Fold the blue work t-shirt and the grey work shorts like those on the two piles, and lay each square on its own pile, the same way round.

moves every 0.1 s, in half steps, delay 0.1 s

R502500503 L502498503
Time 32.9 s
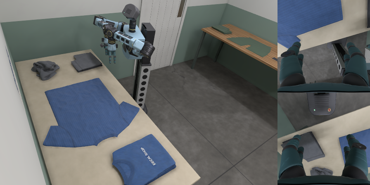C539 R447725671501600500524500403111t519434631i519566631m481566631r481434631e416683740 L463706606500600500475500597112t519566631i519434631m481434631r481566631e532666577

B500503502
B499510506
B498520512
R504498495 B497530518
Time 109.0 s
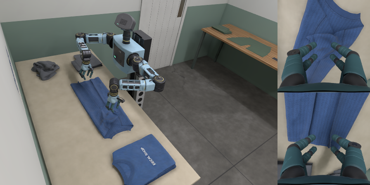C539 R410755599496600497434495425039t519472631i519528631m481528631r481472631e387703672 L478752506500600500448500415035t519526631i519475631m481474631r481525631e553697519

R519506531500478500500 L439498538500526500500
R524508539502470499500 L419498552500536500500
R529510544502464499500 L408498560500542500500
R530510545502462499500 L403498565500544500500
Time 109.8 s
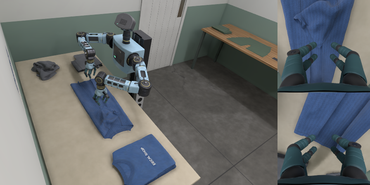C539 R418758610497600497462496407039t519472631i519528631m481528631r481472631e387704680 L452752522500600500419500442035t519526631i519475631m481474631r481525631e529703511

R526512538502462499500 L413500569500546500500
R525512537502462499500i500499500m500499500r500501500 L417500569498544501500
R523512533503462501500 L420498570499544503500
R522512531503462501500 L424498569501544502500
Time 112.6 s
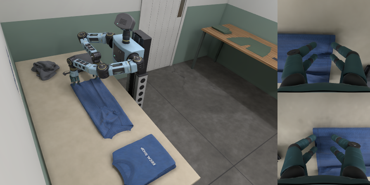C539 R428772625500600500555500417036t519474631i519526631m481526631r481474631e388709689 L385772597500600499445501583035t519526631i519475631m481474631r481525631e453711562

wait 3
R503498498 L503498498
R505498497 L504500495
hold
hold
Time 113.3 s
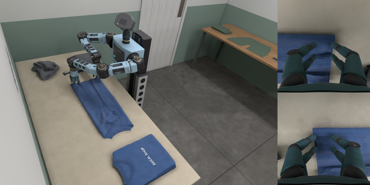C539 R428772625500600500555500416036t519474631i519526631m481526631r481474631e388709689 L385772597500600499444500583035t519526631i519475631m481474631r481525631e453711562

hold
hold
R504510500 L502508499
R506520499 L503518498
R507526496 L503526496
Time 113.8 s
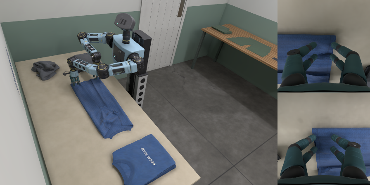C539 R429773625500600500555500416036t519474631i519526631m481526631r481474631e388710689 L385773596500600499444500583035t519526631i519475631m481474631r481525631e453712562

R507526496 L503526496
R508524498 L502524499
R506522499 L502520499
R503518498 L502518499
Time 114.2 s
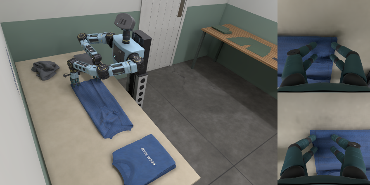C539 R429777625500600500555500417036t519474631i519526631m481526631r481474631e389712688 L385778596500600500444500583035t519526631i519475631m481474631r481525631e453714563

R502516499 L502516499
R502514499 L503514501
R503512501 L503512501
R502510499 L503510498
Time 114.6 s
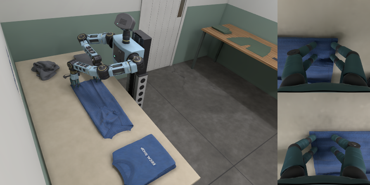C539 R429780625500600500555500416036t519474631i519526631m481526631r481474631e389713688 L385780596500600499444500583035t519525631i519475631m481474631r481525631e453715564

R502508499 Lr500501500
L503508498t500501500i500499500
Rt500501500i500499500m500498500r500502500 Lt500499500i500501500m500501500r500499500
Rt500507498i500489497m500488497r500512497 Lt500493499i500510498m500510498r500490498
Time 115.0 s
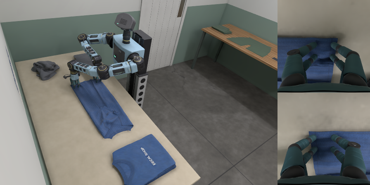C539 R429780625500600500555500416035t519475631i519526631m481526631r481474631e389713688 L385780596499600500444500583034t519525631i519475631m481475631r481525631e453715563

R502506499t500514496i500479493m500478493r500522493 Lt500487496i500520494m500520494r500480494
Rt500517494i500474490m500474490r500526490 Lt500482494i500527490m500527490r500473490
Rt500513496i500481493m500481492r500519493 Lt500487496i500519493m500519493r500481493
R503500498t500505500i500493499m500492498r500508499 L503502496t500495499i500507498m500507498r500493498
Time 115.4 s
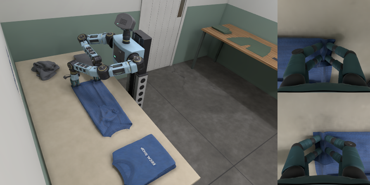C539 R429781624500600500555500416004t519488627i519508626m481510627r481490627e389714688 L385781596500600500444500583004t519512627i519492626m481490627r481509627e453715564

R505500497t500502501i500497501m500494499r500505500 L504500495t500498501i500503500m500504499r500496500
Rt500500501i500500501m500498500r500502500 Lt500500501i500500501m500501500r500499501
R506502494t500495503i500509504m500507503r500493503 L505502493t500505503i500495503m500496503r500505503
R506502494t500494503i500511504m500508503r500492503 L507502492t500500501i500502500m500503500r500497500
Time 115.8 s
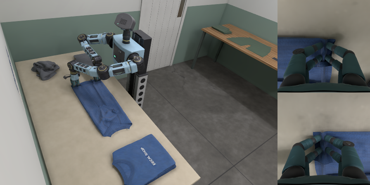C539 R430781624500600500555500416007t519486629i519510628m481512629r481488629e389714687 L385781596500600500444500583007t519513629i519490628m481489628r481511628e454715563

R507502492t500496502i500508503m500506502r500494502 L507502492t500494498i500510496m500511496r500489496
R505504493t500507498i500490497m500489497r500511497 L507504492t500485493i500522489m500523488r500477488
R505504493t500517492i500474487m500473487r500526487 L507504492t500479489i500528482m500530481r500470481
Rt500527485i500462474m500461474r500538474 Lt500475485i500534474m500536472r500464472
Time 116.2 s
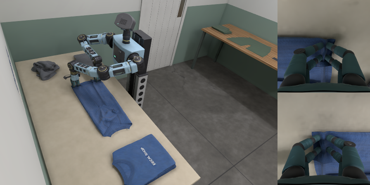C539 R430781623500600500555500416003t519489629i519508628m481509629r481490629e389714685 L386781595500600500444500583003t519512629i519493627m481492628r481509628e454715561

R506502494t500527483i500463470m500461469r500539469 L507502492t500474484i500535472m500537471r500463471
R506502494i500463470 Lt500473484r500462470
L506502494i500535471m500537470
R504502495m500462469 Lt500473483
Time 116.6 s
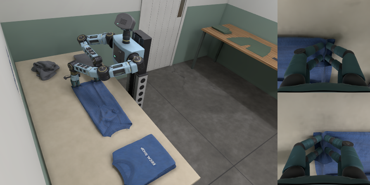C539 R431781622500600500555500417001t519489629i519507628m481508629r481491629e389714684 L386781594500600500444500583002t519511629i519493627m481492628r481509628e454715560

L504504495i500536471
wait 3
L504502495
hold
hold
